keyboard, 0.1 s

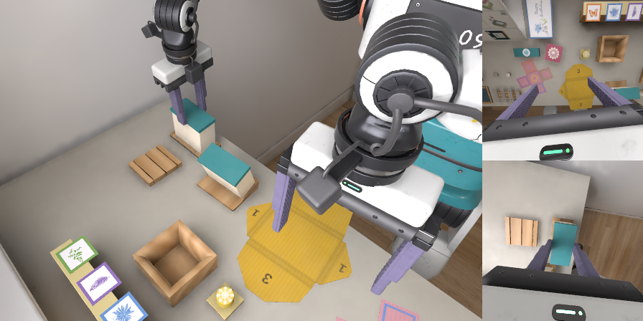R -107 533 658, 4 99 11, 69 -11 71, 53. L 120 385 209, 0 100 0, -80 0 59, 128. Base. Camera 638, 2 73 68, 100 -3 0

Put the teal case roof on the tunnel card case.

R> w3 x2
